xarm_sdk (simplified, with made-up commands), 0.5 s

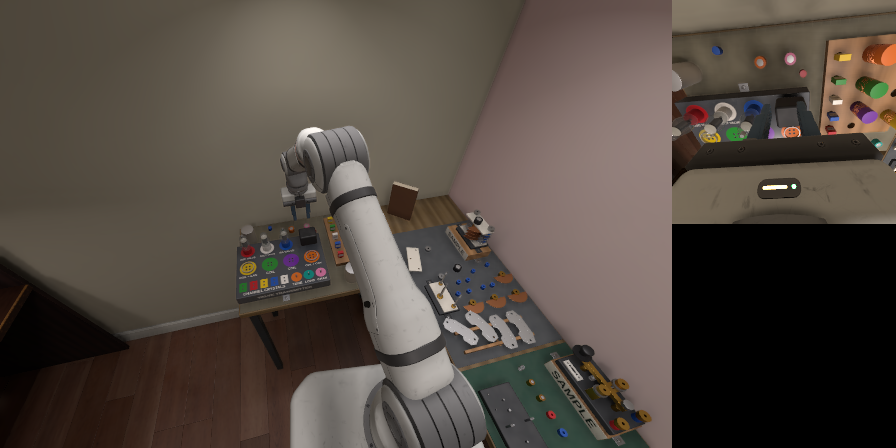R 693 189 850, 0 0 -100, 12 -99 0, 36. Base. Camera 3 141 1528, 68 -8 -73, -11 -99 0
arm.set_servo_cartesian([693.0, 188.8, 849.5, 179.9, 0.1, 7.1])
arm.set_gripper_position(280)
base.move(0.0, 0.0, 0.0)

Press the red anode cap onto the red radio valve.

arm.set_servo_cartesian([722.9, 148.6, 768.1, 179.9, 0.2, 7.1])
arm.set_gripper_position(257)
base.move(0.2, 0.0, 0.0)
